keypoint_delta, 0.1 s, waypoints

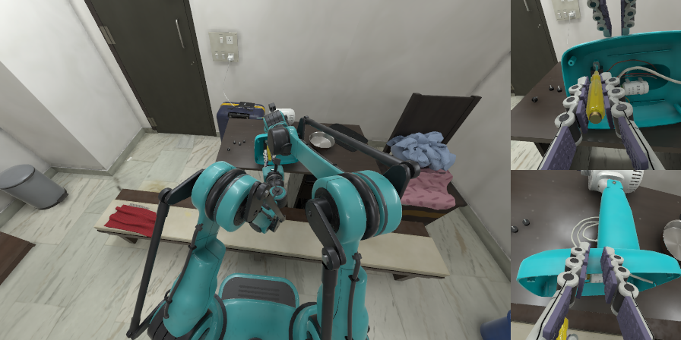R 95 553 714, 11 70 71, 99 -2 -13, 17. L 63 605 607, -7 10 99, 99 -10 8, 14. Camera 766, 0 77 64, 100 0 0

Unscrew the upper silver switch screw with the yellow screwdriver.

R500502501495502499503502498 L498502502475489499521515500
